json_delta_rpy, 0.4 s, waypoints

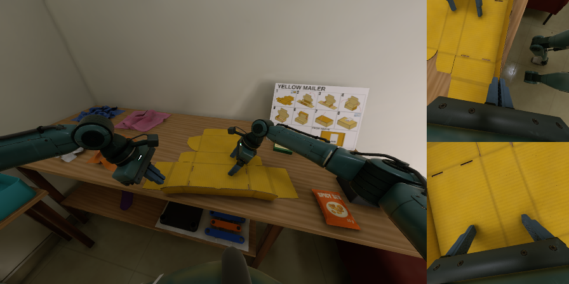R 561 -21 18, 3 44 -90, 100 -6 0, 99. L 376 204 109, 18 -39 -90, -98 -3 -18, 3. Base. Camera 114 10 458, 80 9 -59, 11 -99 0

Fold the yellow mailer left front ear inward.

{"right": {"position": {"x": -2.4, "y": 3.0, "z": -17.9}, "rotation": {"roll": -0.5, "pitch": -0.4, "yaw": -0.2}, "grip": 0.91}, "left": {"position": {"x": -26.8, "y": 36.6, "z": -49.3}, "rotation": {"roll": -11.1, "pitch": -5.8, "yaw": -0.8}, "grip": 0.06}, "base": {"forward": -0.1, "left": -0.1, "turn_left": 0.0}}
